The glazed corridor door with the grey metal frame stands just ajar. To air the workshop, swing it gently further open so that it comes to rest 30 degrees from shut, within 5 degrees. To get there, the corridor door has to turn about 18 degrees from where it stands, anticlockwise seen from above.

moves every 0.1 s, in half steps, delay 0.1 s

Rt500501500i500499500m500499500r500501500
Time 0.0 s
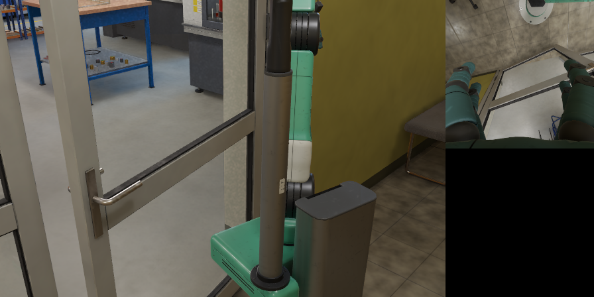C525 R560581601500600500415500448126t518426647i518574647m482574647r482426647e549559538

R493504499t500512500i500488500m500488500r500512500
R483512497500502503500
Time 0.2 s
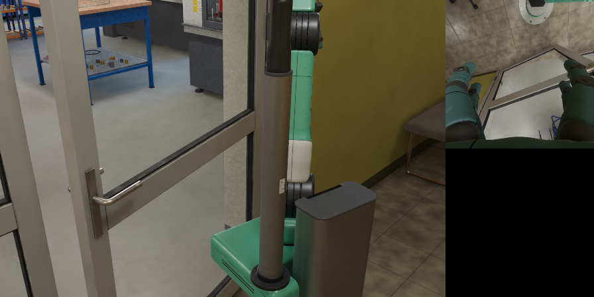C525 R559582601500600500415500448123t518430647i518570647m482570647r482430647e549559538

R465526496500504506500t500510499i500490499m500490499r500510499
R443542494500506508500t500506499i500490499m500490499r500510499
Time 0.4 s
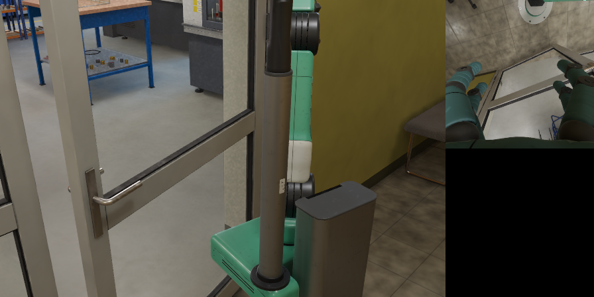C525 R558583601499600500414499448109t518437647i518562647m482562647r482438647e549559537

R425554490497508511500t500506500i500489500m500489500r500511500
R408566487493510513500t500506500i500488500m500488500r500512500
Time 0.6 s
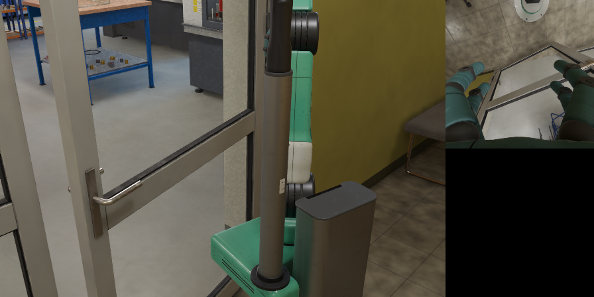C525 R549589600495600500413496451096t518442646i518555646m482555646r482445646e547558532

R401572486489512514500t500506500i500488500m500488500r500512500
R397574487487512516500t500507500i500488500m500488500r500512500
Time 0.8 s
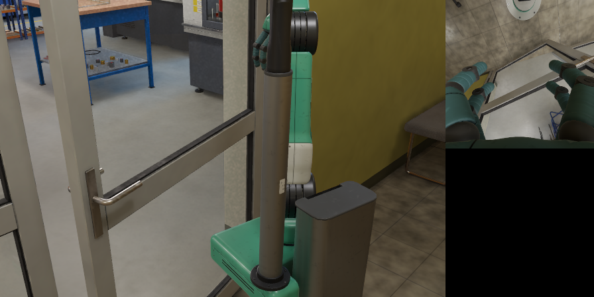C525 R539596599491600496411490455085t518446646i518547647m482547647r482452647e545557529

R395576486484514516500t500508500i500488500m500488500r500512500
R394578485482516513500t500509500i500488500m500488500r500512500
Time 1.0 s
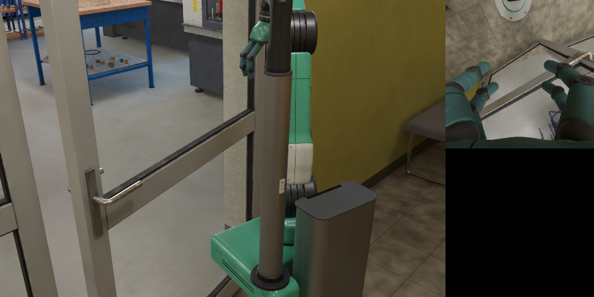C525 R529604597485599492410483459073t518451646i518540647m482540647r482460647e544557528

R395578483479516510500t500509500i500495500m500495500r500505500
R397578485477516508500t500509500i500495500m500495500r500505500
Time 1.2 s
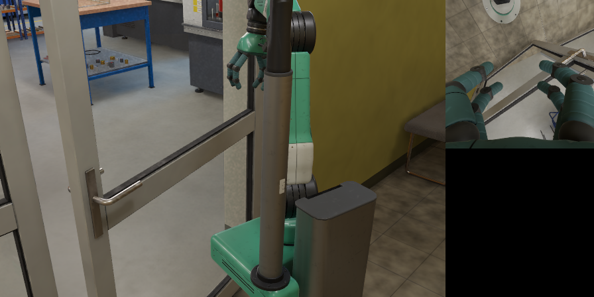C525 R518611595482597486409478466061t518457646i518535647m482535647r482465647e542557530

R397578485476518507500t500507500i500499500m500499500r500501500
R395578483476520507500t500508499i500485497m500485497r500515497
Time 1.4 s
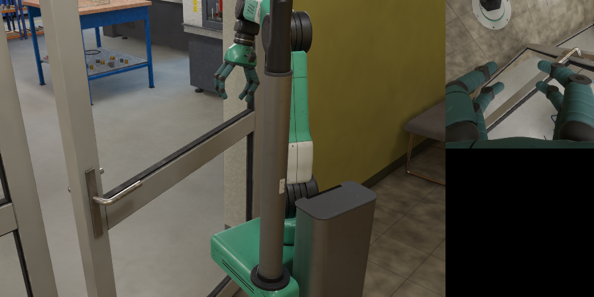C525 R508619594479595479407473473055t518462646i518533647m482533647r482467647e540558533

R393578483476522504500t500505500i500499500m500499500r500501500
R394578482477524503500t500504500i500496500m500496500r500504500
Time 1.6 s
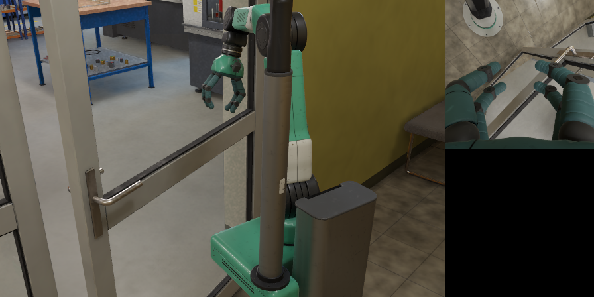C525 R498627592476593473406470482044t518466646i518526645m482526645r482474645e537559537

R395578483477526500500i500506501m500506501r500494501
R397576482479526499500
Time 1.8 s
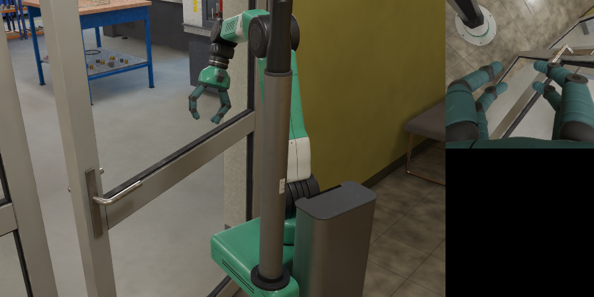C525 R487634590473591468405470493045t518468646i518529646m482529646r482471646e533561542

R394578482480528497500
R394578482482530496500
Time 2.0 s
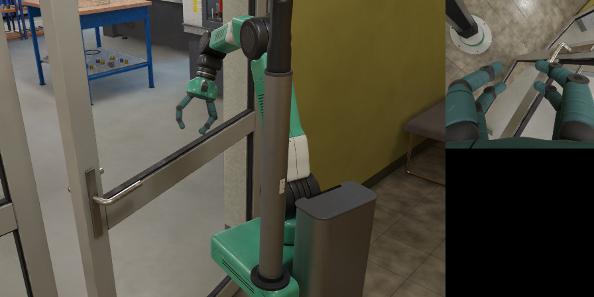C525 R477642588471589464404471504047t518468646i518532646m482532646r482468646e528563546

R395578480483530494500
R395578480483532494500
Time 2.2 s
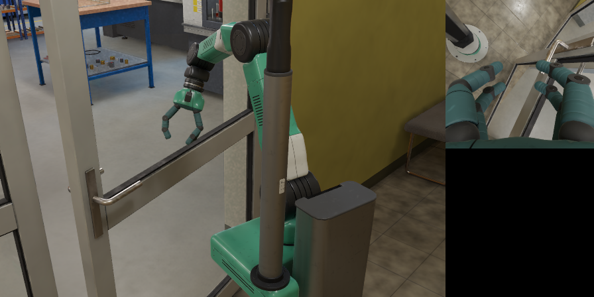C525 R466650586470587462405474515048t518468646i518532646m482532646r482468646e522566550

R397576482486532494500
R401574483486534494500
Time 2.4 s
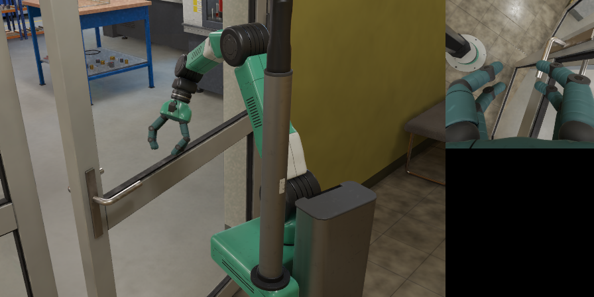C525 R456657584468586460406477527048t518468646i518532646m482532646r482468646e516570553

R407568483489532494500
R412564483490530496500
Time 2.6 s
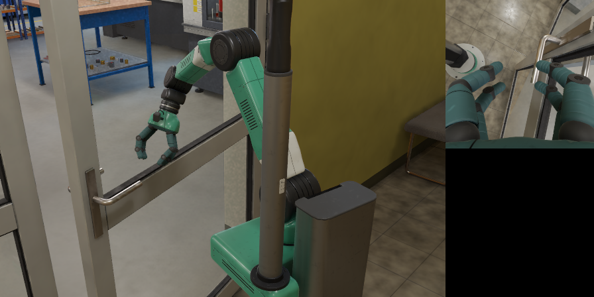C525 R449663582466585460409480536048t518468646i518532646m482532646r482468646e513572555

R425556484493526496500
R438546489494524497500
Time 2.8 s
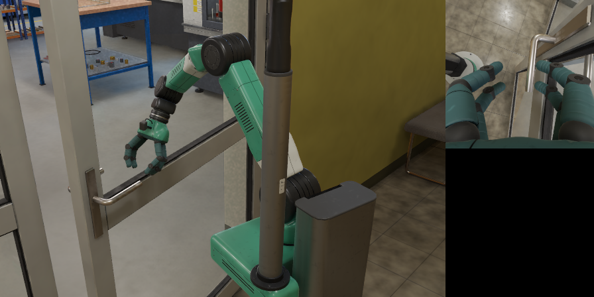C525 R439670580463585461413484547048t518468646i518532646m482532646r482468646e504577557

R455532492496518499500
R469522494496512499500
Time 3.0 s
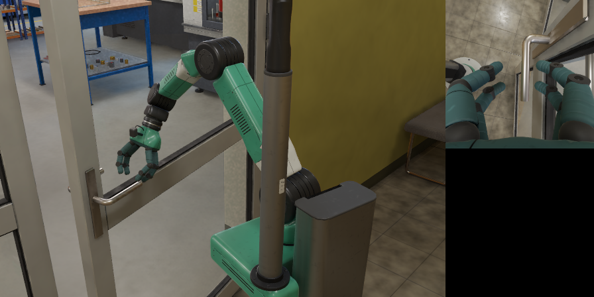C525 R434674579461584462416485553048t518468646i518532646m482532646r482468646e501579558

R483512497
hold
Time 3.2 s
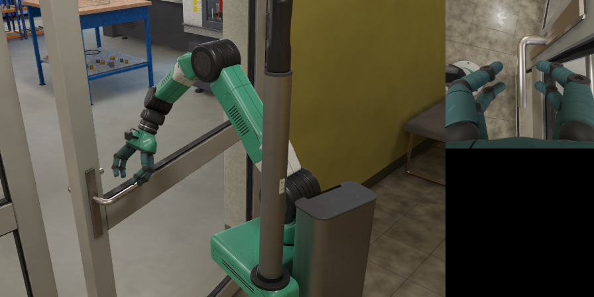C525 R431675579461584462418487555048t518468646i518532646m482532646r482468646e500580558

hold
hold
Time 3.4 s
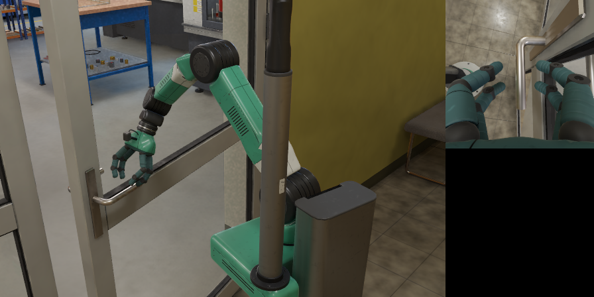C525 R431675579461584462418486555048t518468646i518532646m482532646r482468646e500580558

R500500500
Ri500499500m500499500r500501500
R500506500t500507500i500493500m500493500r500507500
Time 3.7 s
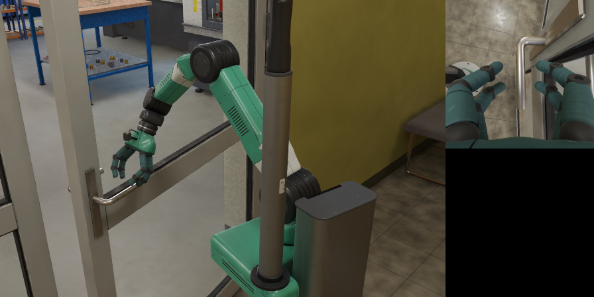C525 R431675579461584462418486555048t518468646i518532646m482532646r482468646e500580558

R499516501t500509498i500487497m500487497r500513497
R497530503t500504500i500496500m500496500r500504500
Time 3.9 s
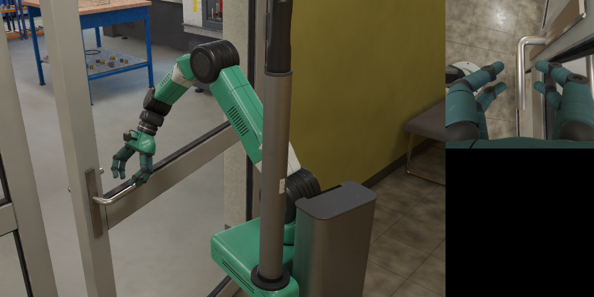C525 R431677579461584462418486555036t518474646i518526646m482526646r482474646e499581559

R494542503t500503501i500497501m500497501r500503501
R494548503i500499502m500499502r500501502
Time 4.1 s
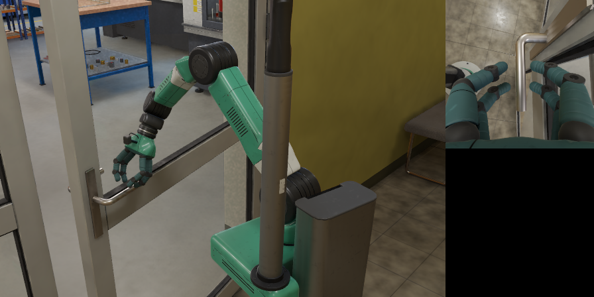C525 R431680579461584462418486555033t518475646i518525646m482525646r482475646e498583560

R494546503t500501500i500498500m500498500r500502500
R496538504t500514495i500479493m500479493r500521493
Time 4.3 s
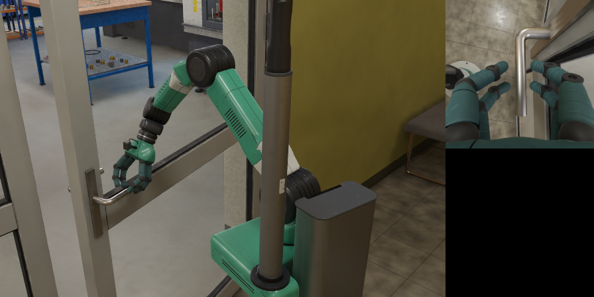C525 R430685580461584462417486555030t518476647i518523647m482523647r482477647e496585562

R497528503t500502499i500497499m500497499r500503499
R499516501t500508498i500489497m500489497r500511497
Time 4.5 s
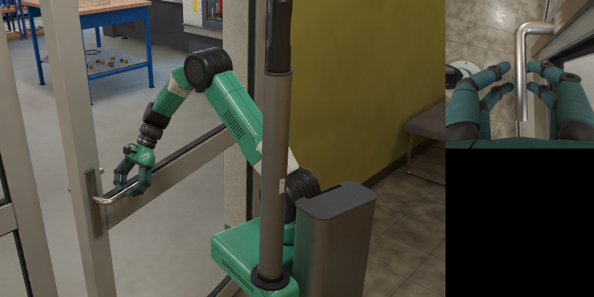C525 R430688580461584462418486555013t518484644i518513643m482514644r482487644e495587563

Rt500494502i500510503m500509503r500490503
Rt500495502i500510503r500492502
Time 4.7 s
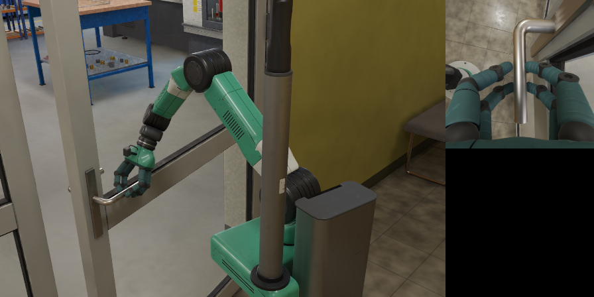C525 R430688580460584462418486555014t518484644i518514644m482513644r482487644e495587563

Rt500500502i500507503m500500502r500500502
Rt500503501m500496501r500503501
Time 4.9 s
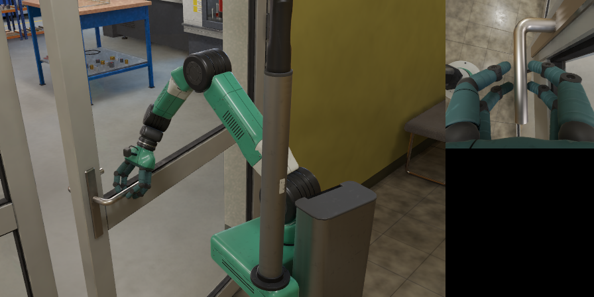C525 R430689580461584462418486555027t518480646i518522647m482520647r482481646e495587563

R500500500t500504500m500495500
Rt500505500m500495500r500504500
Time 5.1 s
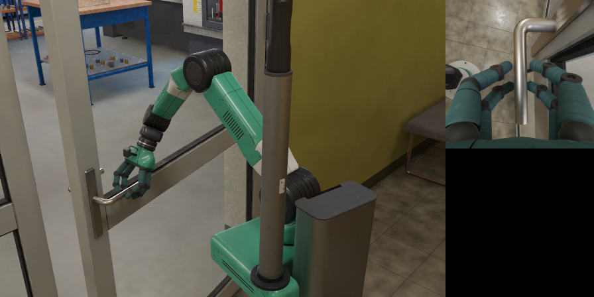C525 R430689580461584462418486555023t518483647i518522647m482515647r482484647e495587563

Rt500505500m500495500r500505500
Rt500502500m500495500r500505500
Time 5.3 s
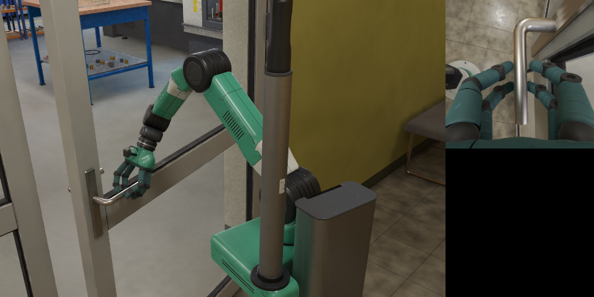C525 R430689580461584462418486555021t518485647i518522647m482513647r482486647e495587563

Rt500499500m500495500r500505500
Rm500495500r500505500
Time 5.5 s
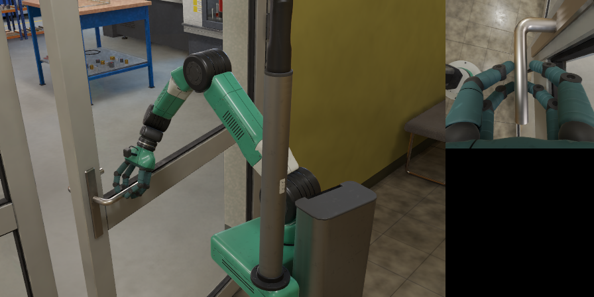C525 R430689580461584462418486555021t518485647i518522647m482511647r482488647e495587563

Rm500495500r500505500
Rm500495500r500505500
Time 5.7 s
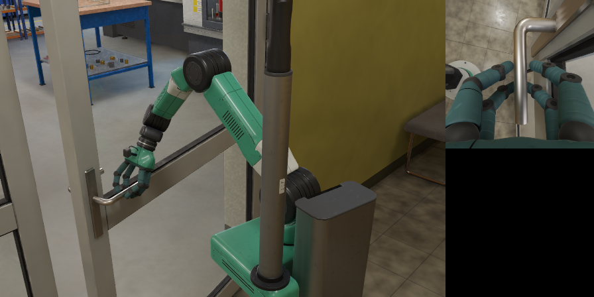C525 R430689580461584462418486555022t518484647i518522647m482507647r482492647e495587563

Rt500509497i500488496m500489495r500510495
Rt500521490i500470487m500473483r500526484
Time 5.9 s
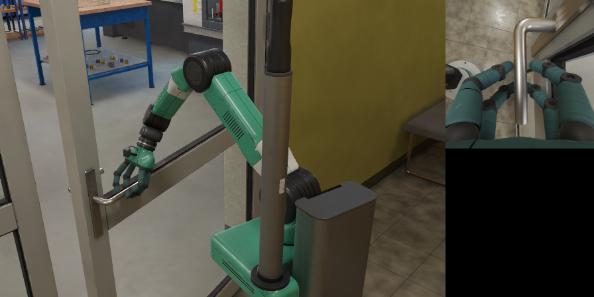C525 R430689580461584462418486555019t518485647i518520646m482506647r482493647e495587563

Rt500531483i500459476m500461470r500538471
Rt500531482i500461476m500460468r500538470
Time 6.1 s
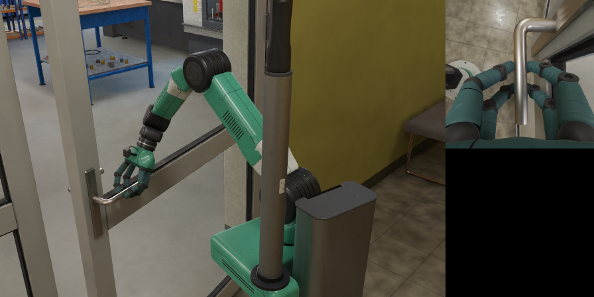C525 R430689580461584462417486555012t519487646i518516645m482505646r482496645e495587563

Rt500531481i500461476
Rt500530482
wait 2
R503498500
R506498497
R513498493
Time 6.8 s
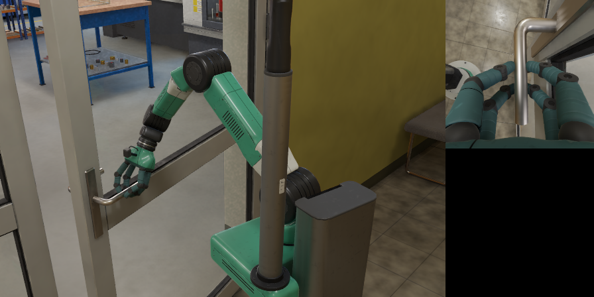C525 R430689580461584462418486555012t519488646i518516645m482505646r482496645e495587563

R520498489500498500500
R531498483500496500500
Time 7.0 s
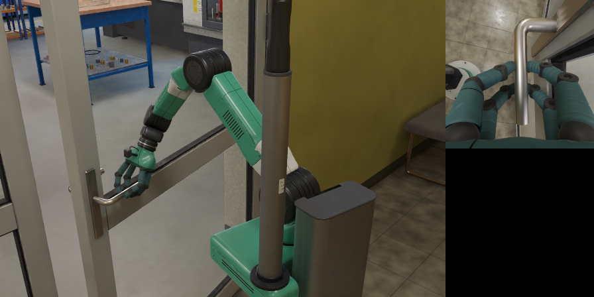C525 R431689579461584462417486555012t518488646i518517645m482505646r482496645e495586563

R541498479500496500500
R551498472500494500500
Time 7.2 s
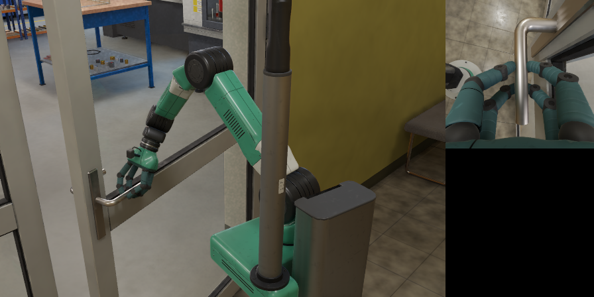C525 R434689577461584462417486554012t519488646i518517645m482505646r482496645e497584562

R559498469500492500500
R566498465499492499500
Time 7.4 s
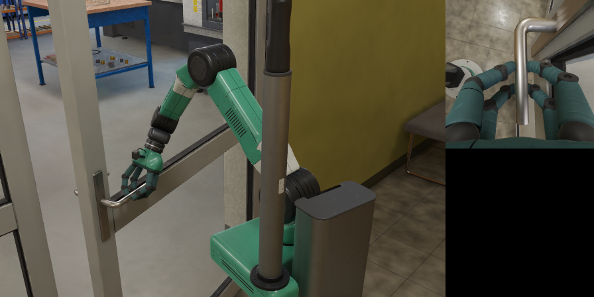C525 R439689575462584461416485551012t519488646i518517645m482505646r482496645e499582561

R574498463500492497500
R579498460500490497500
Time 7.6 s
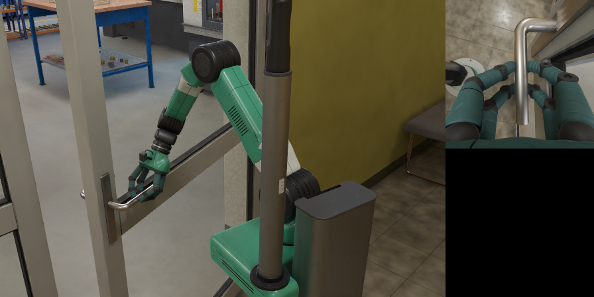C525 R446689571463584460414486549012t519488646i518516645m482505646r482496645e502580560

R586498459500490500500
R592498459500488500500
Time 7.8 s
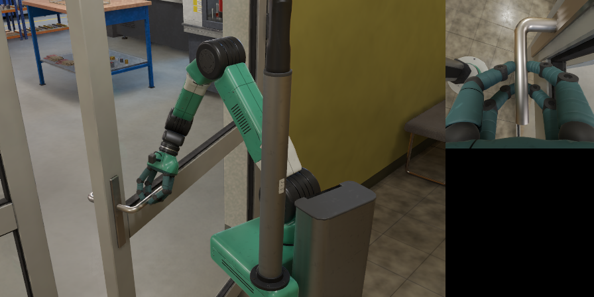C525 R453689568464584459413486546012t519488646i518517645m482505646r482496645e506577558

R593498460500488500500
R593498460499488499500
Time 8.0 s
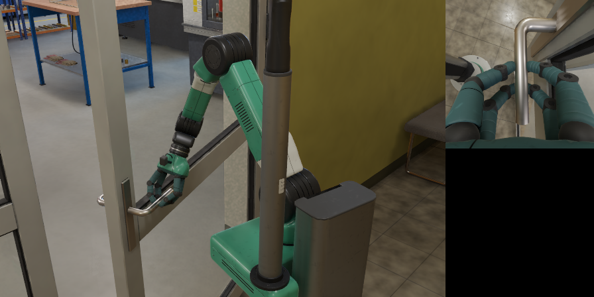C525 R460689565465584458411485544012t519488646i518516645m482505646r482496645e508575557

R590498463499490499500
R586498467500490497500
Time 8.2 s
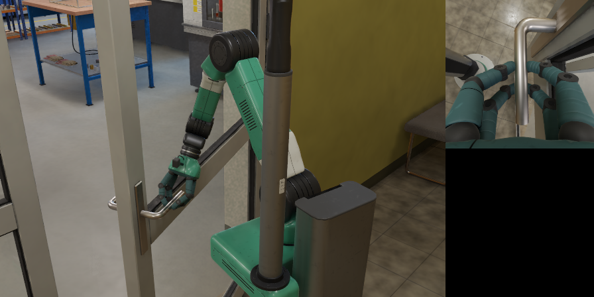C525 R471689560467584456409486540012t518488646i518516645m482505646r482496645e514572556

R582498472501490499500
R576498475501490499500
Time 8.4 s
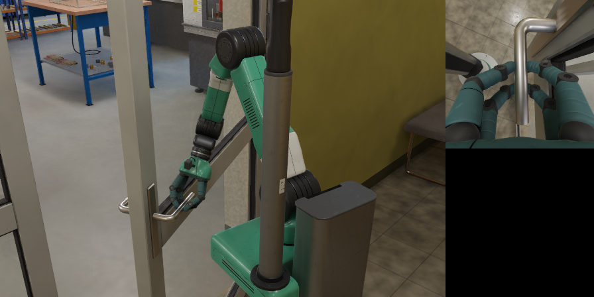C525 R479689557469584455408486537012t518488646i518516645m482505646r482496645e518570555

R569498476500492500500
R559498480499494499500
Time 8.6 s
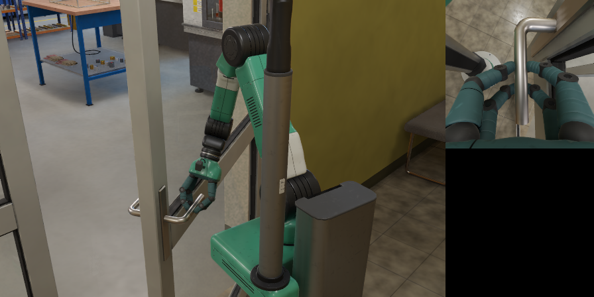C525 R486689555470584454407485534012t518488646i518516645m482505646r482496645e521569554

R551498483499494499500
R541498487
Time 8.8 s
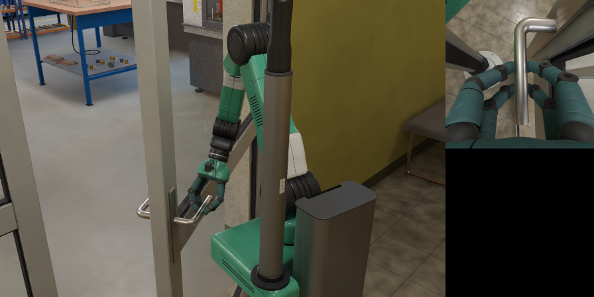C525 R492689553471584453406486532012t518488646i518516645m482505646r482496645e524568554

R531498489501496499500
R521498493
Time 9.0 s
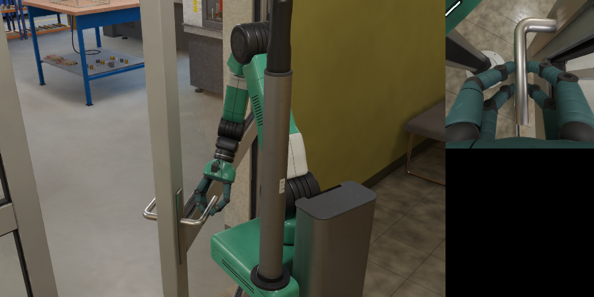C525 R496689552472584453406486530012t518488646i518516645m482505646r482496645e526567554

R514498494
R507500496
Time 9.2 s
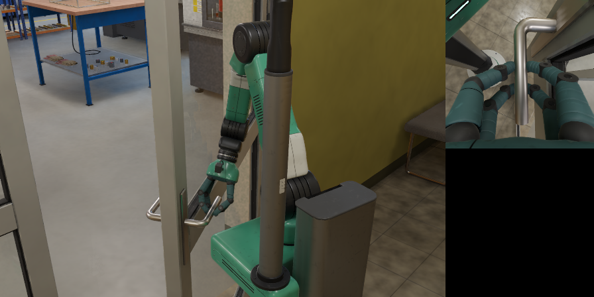C525 R497689552473584453406486530012t518488646i518516645m482505646r482496645e526567554

R501500499500500500500
hold
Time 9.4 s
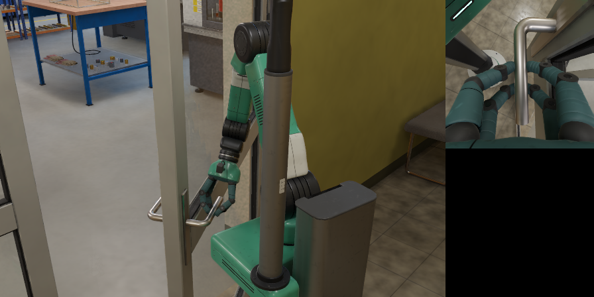C525 R498689551473584453406486530012t518488646i518516645m482505646r482496645e527567554

R499498499
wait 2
Rt500516493i500478490m500477487r500521488
Rt500499500i500499500m500499500r500501500
Rt500498500i500502500m500502500r500498500
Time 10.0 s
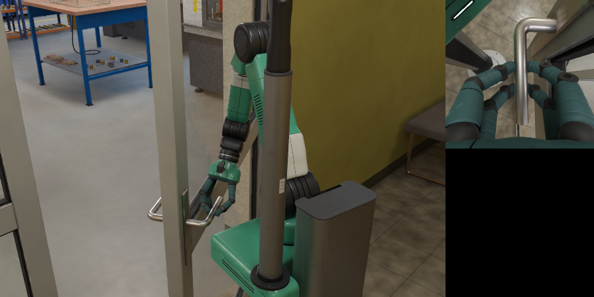C525 R498689552473584453406486530014t518487646i518517645m482506647r482495645e527567554

Rt500496500i500504500m500503500r500496500
Rt500491500i500510500m500514499r500486500
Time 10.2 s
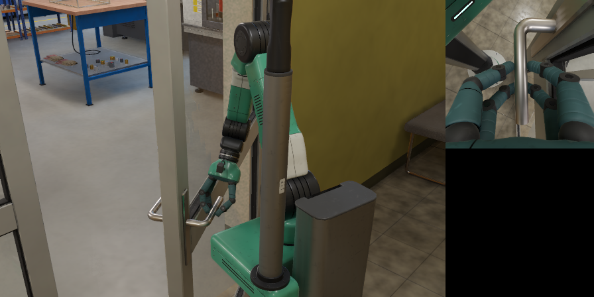C525 R498689551473584453406486530018t518484646i518519646m482508647r482493645e527567553

Rt500490500i500511500m500516499r500485500
Rt500495500i500505501m500513500r500488501
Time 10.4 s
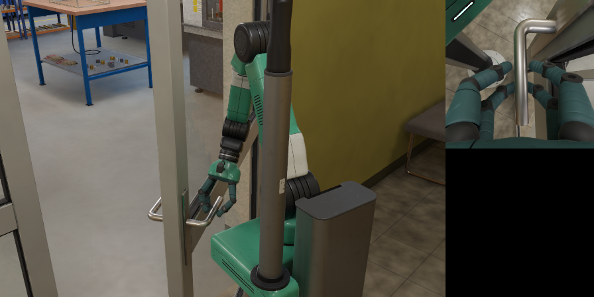C525 R498689551473584453406486530032t518478646i518526646m482517646r482484646e527567553

Ri500498501
R500498500t500490501i500507501m500513501r500485501
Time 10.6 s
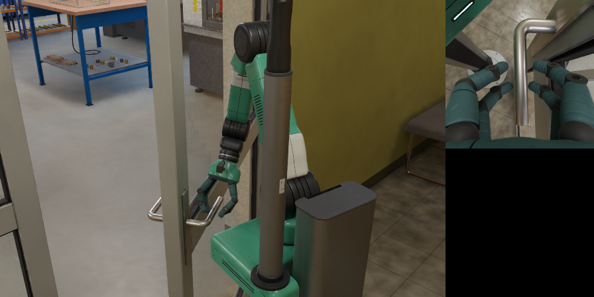C525 R498689551473584453406486530035t518476646i518527646m482522646r482479646e527567553

R501494501t500480500i500517500m500521500r500477500
R503484500t500482500r500480500
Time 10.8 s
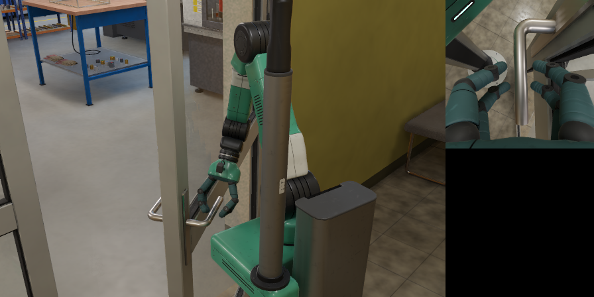C525 R498689551473584453406486530050t518466647i518533647m482532647r482468647e527566553

R506474500
R510462496
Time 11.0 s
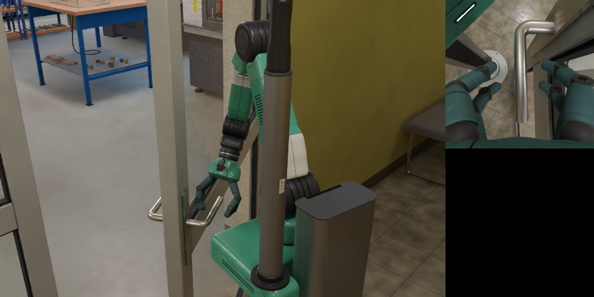C525 R498686551473584453406486530069t518457647i518542646m482542647r482458647e528565551

R514454494
R521448493
